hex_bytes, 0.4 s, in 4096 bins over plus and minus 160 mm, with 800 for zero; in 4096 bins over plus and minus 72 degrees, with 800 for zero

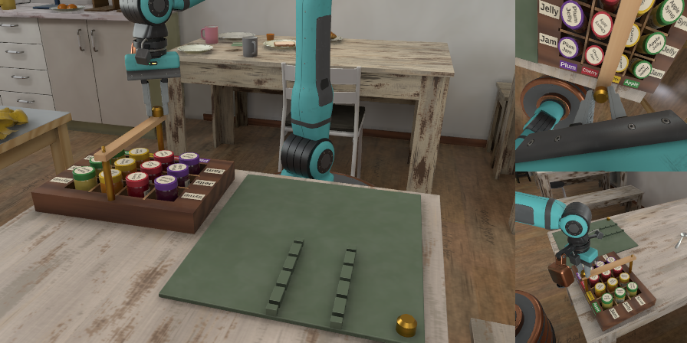R -226 311 1010, 0 100 0, -97 0 -24, 24. Camera 467, 0 42 91, 100 1 0

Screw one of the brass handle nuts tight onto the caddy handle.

7FF7FF801800802B63D6F
